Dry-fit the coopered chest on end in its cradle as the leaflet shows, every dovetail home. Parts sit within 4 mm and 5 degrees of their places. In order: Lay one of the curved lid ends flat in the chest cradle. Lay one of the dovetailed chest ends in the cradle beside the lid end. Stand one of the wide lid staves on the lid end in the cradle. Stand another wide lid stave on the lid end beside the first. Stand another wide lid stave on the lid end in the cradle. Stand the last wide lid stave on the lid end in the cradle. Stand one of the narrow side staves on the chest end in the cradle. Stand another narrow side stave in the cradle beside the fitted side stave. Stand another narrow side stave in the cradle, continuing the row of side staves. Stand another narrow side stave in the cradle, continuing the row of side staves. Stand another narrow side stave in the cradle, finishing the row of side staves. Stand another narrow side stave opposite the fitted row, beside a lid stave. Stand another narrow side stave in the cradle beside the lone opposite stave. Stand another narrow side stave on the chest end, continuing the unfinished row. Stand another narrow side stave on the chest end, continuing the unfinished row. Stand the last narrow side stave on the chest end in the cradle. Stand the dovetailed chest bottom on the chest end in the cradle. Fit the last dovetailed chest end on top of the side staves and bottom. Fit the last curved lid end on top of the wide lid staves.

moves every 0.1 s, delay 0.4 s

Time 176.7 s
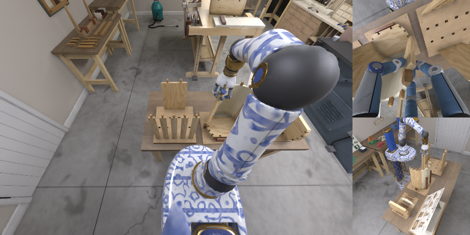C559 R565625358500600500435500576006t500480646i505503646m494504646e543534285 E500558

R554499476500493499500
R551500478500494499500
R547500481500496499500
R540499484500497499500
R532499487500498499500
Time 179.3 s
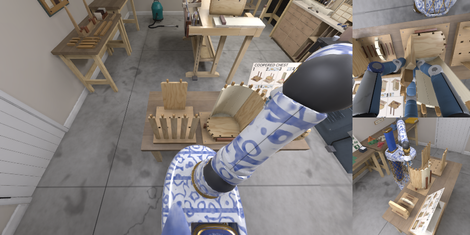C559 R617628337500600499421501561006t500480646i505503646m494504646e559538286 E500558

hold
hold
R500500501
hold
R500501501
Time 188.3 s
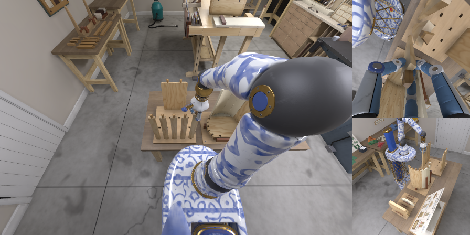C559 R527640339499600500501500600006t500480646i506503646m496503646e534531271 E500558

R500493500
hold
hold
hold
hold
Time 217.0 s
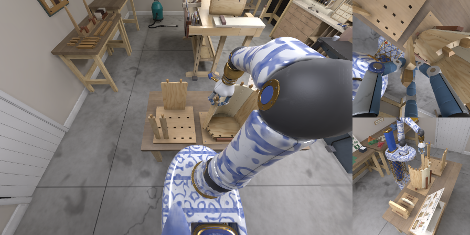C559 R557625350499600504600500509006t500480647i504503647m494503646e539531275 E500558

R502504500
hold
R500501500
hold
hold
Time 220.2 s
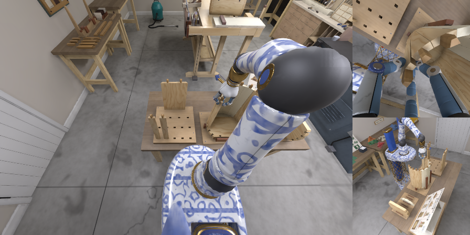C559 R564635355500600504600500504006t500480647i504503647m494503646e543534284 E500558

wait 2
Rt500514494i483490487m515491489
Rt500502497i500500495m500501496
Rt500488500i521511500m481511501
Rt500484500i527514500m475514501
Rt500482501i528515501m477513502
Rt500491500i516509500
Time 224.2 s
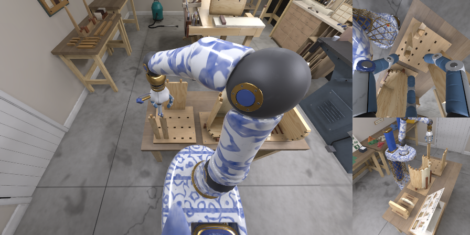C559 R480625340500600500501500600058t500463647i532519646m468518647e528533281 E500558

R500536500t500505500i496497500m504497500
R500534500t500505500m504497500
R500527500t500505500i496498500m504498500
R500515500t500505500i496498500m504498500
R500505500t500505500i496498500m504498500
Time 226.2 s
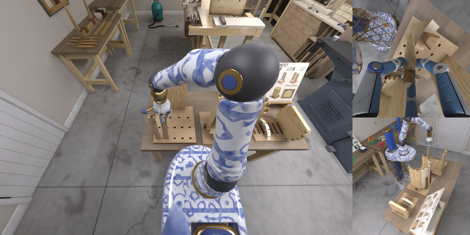C559 R480645340500600500501500600015t500478647i511507647m490506647e527536291 E500558

Ri495497500
Rt500505498i495498497m505496497
R501499500t500511495i488493491m513492491
R501496500t500517492i482490485m520488485
R500491500t500517492i481489485m521488484
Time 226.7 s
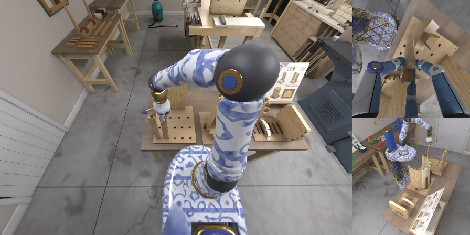C559 R480645340500600500501500600010t500477647i507504648m494504648e527536291 E500558

R500487500
R500485499i482490487
R500484500
R500483500
R500484500
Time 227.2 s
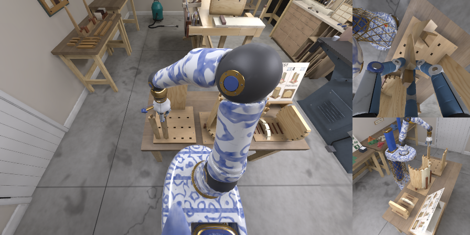C559 R480642340500600500501500600006t500479646i506503646m495503646e527535289 E500558

R500486500
R500489500
R500494500
R500497500
hold
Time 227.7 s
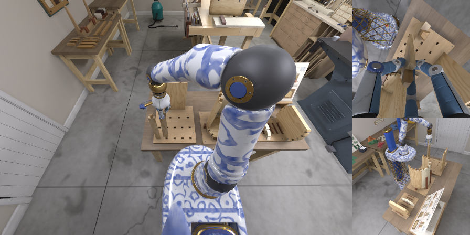C559 R480634340500600500502500600006t500479646i506503646m495503646e528534285 E500558

hold
hold
R504500500500502500500
R509499500500504500500
R517498500500508500500
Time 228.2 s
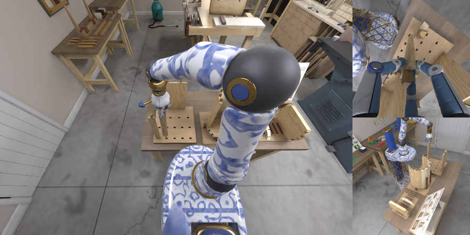C559 R480632340500600500502500600006t500479646i506503646m495503646e528534284 E500558

R525497500500512500500
R536496501500516500500
R545495501500520500500
R554495501500525500500
R559495502500527500500
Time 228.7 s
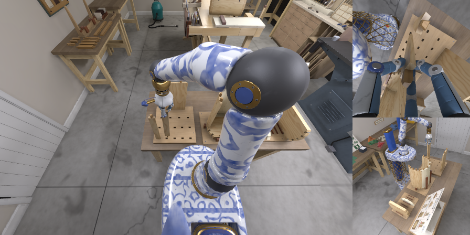C559 R487632340500600500513500599006t500479646i506503646m495503646e529532280 E500558

R562494502500529499500
R563493502500529499500
R563494501500529499500
R563494502500529499500
R561494503500527499500
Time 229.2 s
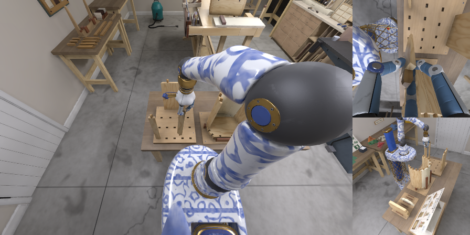C559 R518629340499600501559500581006t500479646i506503646m495503646e532530268 E500558

R557494505500524499500
R551496507500520499500
R544497508500516499500
R535498508500511499500
R526500507500507499500
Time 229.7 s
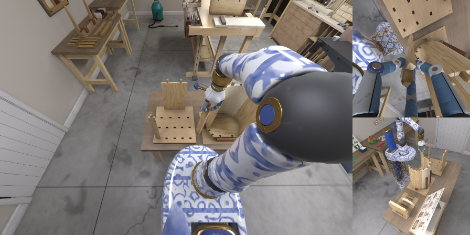C559 R547626341499600501588500547006t500479646i506503646m495503646e535530266 E500558

R516502506
R510503504
R505503502
R502503501501500499500
R500503500
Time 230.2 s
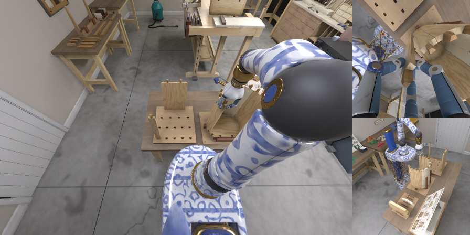C559 R564626344500600501595500530006t500479646i506503646m495503646e539531272 E500558

hold
R500501500
hold
hold
hold
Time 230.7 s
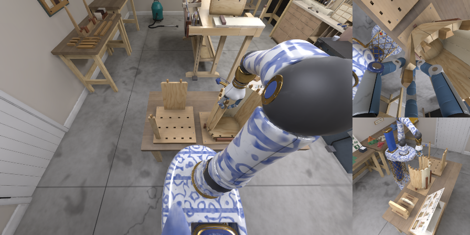C559 R566627344501600502595498530006t500479646i506503646m495503646e539531273 E500558

hold
R500500501
R500501502
R500502502
R500502502
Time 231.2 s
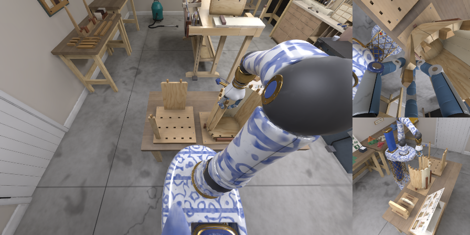C559 R566628344501600502595498530006t500479646i506503646m495503646e539531273 E500558

R500502502
R500502501
R500502500
hold
hold
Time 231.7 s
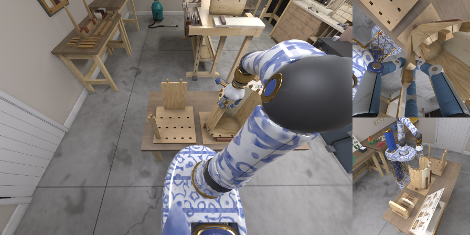C559 R566629345501600502595498530006t500479646i506503646m495503646e540531275 E500558

R500500500
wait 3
R500501500
R500502500
R500503500
R500503500
R500504500
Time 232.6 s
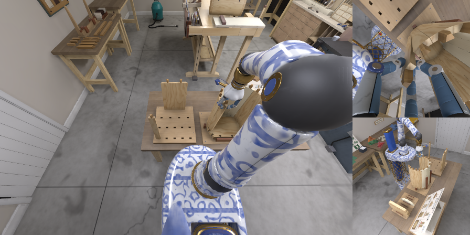C559 R566629345501600502595498530006t500479646i506503646m495503646e540531275 E500558

R500505500
R500506500
R500508501
R500509502
R500510503
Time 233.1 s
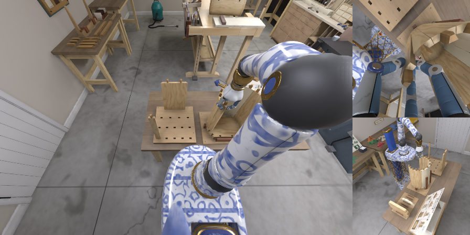C559 R566632345501600501595499530006t500479646i506503646m495503646e541532276 E500558

R500510502
R500508501
R500505501
hold
hold
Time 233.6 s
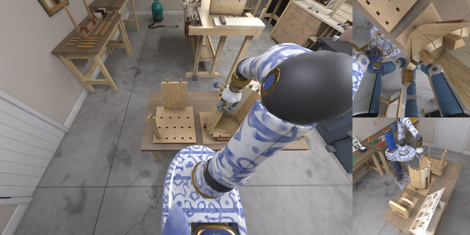C559 R566636346501600501595499530006t500479646i506503646m495503646e542532279 E500558

hold
Rt500513494i486492489m516491488
Rt500502498i501501497m499500496
Rt500488501i519512501m480511501
Rt500484501i526515502m475513501
Rt500483501m473514501
R500499500t500491501m485509501
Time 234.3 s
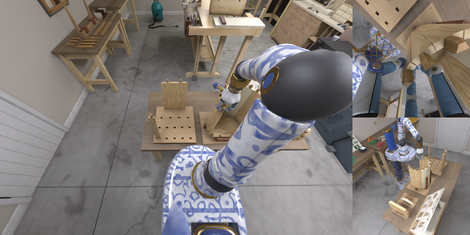C559 R566637347501600502595499530007t500479645i506504645m495504646e542532279 E500558

Rt500497500m493504500
Rt500501500
hold
hold
R500499500
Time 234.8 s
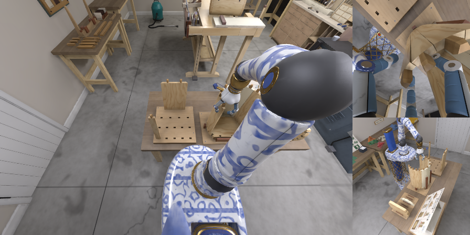C559 R566637347501600502595499530058t500462647i532518647m468518647e542532279 E500558

hold
R500493499
R500482499
R500467500
R499452500
R485454499499494500500
R460473496499486500500
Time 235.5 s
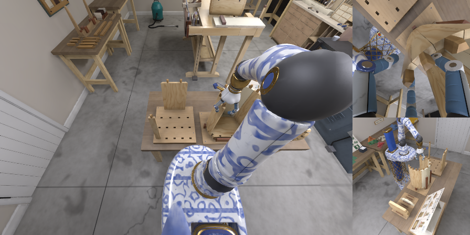C559 R566635346501600501595499530058t500463647i532519647m468519647e541532277 E500558

R441491495499480500500
R435499494499477500500
R434502494499476501500
R434503494500477501500
R434503494500477501500
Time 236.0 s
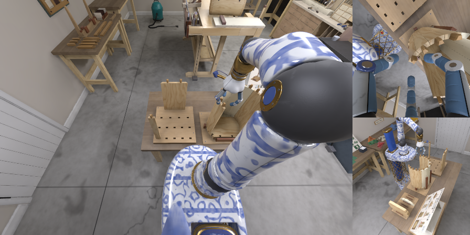C559 R555617346501600501591498542058t500463647i532519647m468519647e535530268 E500558

R434503494499476501500
R433503495499476501500
R433503495499477501500
R433503494499477501500
R434504494500476501500
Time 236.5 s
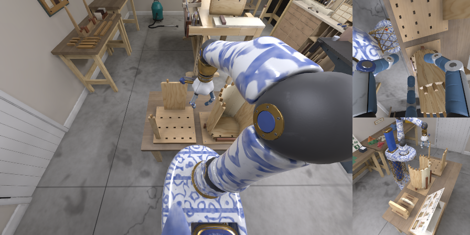C559 R521618344501600501565498576058t500463647i532519647m468519647e532530266 E500558

R435507495500477501500
R438511495499478501500e490510537
R447514496499480501500e489511535
R461513497500485502500e490509526
R476509497500491502500
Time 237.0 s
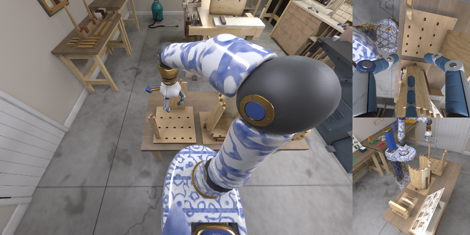C559 R486620341501600501528499596058t500463647i532519647m468519647e528532279 E500558

R490504499
hold
hold
hold
R501511500t500505500i495497500m504498500
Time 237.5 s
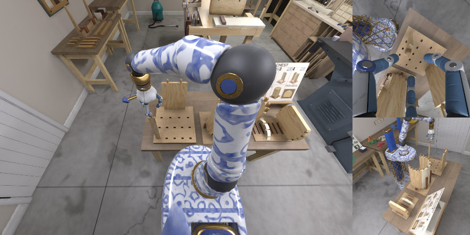C559 R464625340500600500502500600058t500463647i532519647m468519647e524536291 E500558

R501524500
R500533500t500505500i495497500m504498500
R500536500t500505500i495497499m504498500
R500533500t500505500i495497499m504498500
R500527500t500505500i495497500m504498500
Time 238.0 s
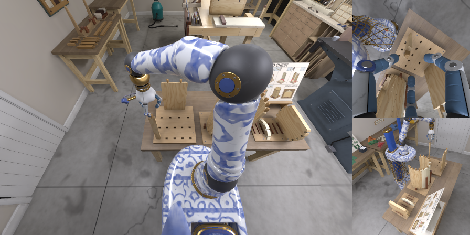C559 R464628340500600500502500600054t500465647i530518647m469518647e523537292 E500558

R500515500501500500500t500505500i496498500m504497500
Rt500505500i496498500m504497500
Rt500505500i496497500m504497500
Rt500505500i496498500m504498500
Rt500505500i496498500m504498500
